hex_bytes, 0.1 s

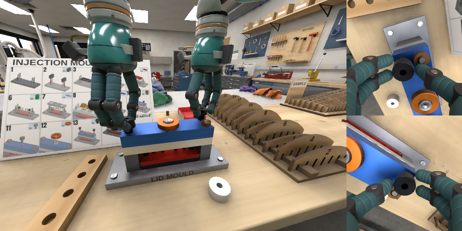R 71 90 271, -1 100 1, 68 0 74, 29, tips 0 -23 145, 12 22 147, -12 23 146. L -93 89 210, -1 100 0, 13 0 99, 28, tips 0 23 145, 12 -22 146, -12 -22 147. Base. Head 7 22. Camera 1080, 0 37 93, 100 0 0

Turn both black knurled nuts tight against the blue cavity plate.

7FA80180080C80755CC598008008008008008008008008008067FB8027F6800560C76800800800800800800800800800800800800800800
